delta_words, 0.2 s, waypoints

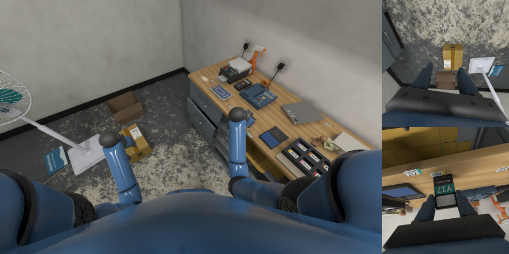R 349 620 450, 60 70 39, -54 0 84, 51. L -362 686 304, -12 95 27, -92 0 -39, 59. Base. Camera 690, 0 84 54, 100 0 0

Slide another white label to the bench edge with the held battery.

R left 10 down 3 near 6 ccw 1 close 7 L right 0 B500500500
